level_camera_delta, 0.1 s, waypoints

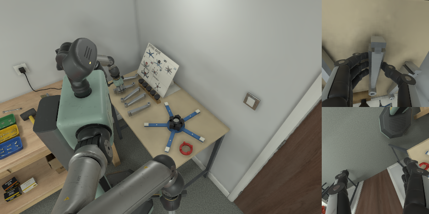R 29 837 231, 0 100 0, -13 0 99, 126, tips 0 -75 145, 23 74 147, 0 74 147, -23 74 147. L -350 1133 1237, 3 97 22, -51 -17 84, 25, tips 0 21 144, 23 -23 146, 0 -22 146, -23 -21 146. Base. Camera 1165, 0 74 67, 100 1 0

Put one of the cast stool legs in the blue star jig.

R500500500500500500500 L500476501499501500485t500473486i500518493m500517494r500515495 B500500500
